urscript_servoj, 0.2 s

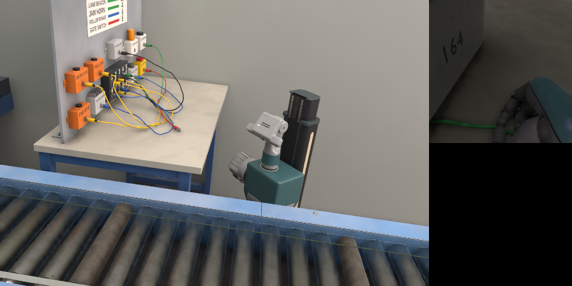R joints -51 0 40 71 103 -65 -91, -39 -267 -4, 3 51 -86, 100 -6 -1, 0, tips 19 38 106, 19 52 107, 7 45 63, -10 42 57, -22 41 51. Torso joints 134. Base. Camera 1139 989 1486, -56 -71 -43, -81 58 9
servoj([-0.8907, 0.0079, 0.7057, 1.2323, 1.7970, -1.1352, -1.5902])
rq_move(255)
set_thumb([0.019, 0.038, 0.106])
set_index([0.019, 0.052, 0.107])
set_middle([0.007, 0.045, 0.063])
set_ring([-0.010, 0.042, 0.057])
set_little([-0.022, 0.041, 0.051])
set_torso([0.134])
set_base([0.000, 0.000, 0.0000])

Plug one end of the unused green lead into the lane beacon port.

servoj([-0.8792, 0.0266, 0.7117, 1.2026, 1.8011, -1.1421, -1.5952])
rq_move(254)
set_thumb([0.018, 0.045, 0.102])
set_index([0.020, 0.045, 0.104])
set_ring([-0.011, 0.042, 0.056])
set_little([-0.021, 0.041, 0.051])
set_base([0.000, 0.000, -0.0003])
